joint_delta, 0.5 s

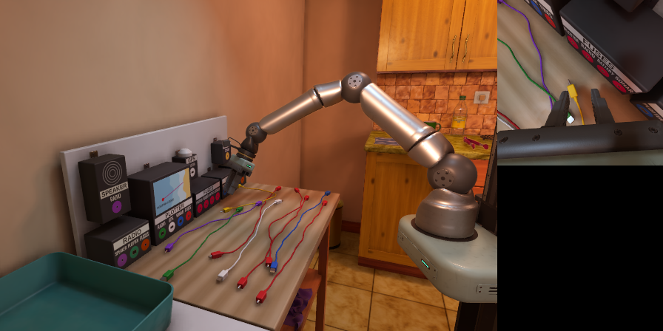R joints 50 48 38 83 -5 37 -52, 675 -219 76, 44 23 -87, 47 -89 1, 32. Torso joints 503. Base. Camera 569 856 454, 3 -96 -26, -100 -3 -1

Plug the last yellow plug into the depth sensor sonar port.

R493531513495491499463500 B500500500
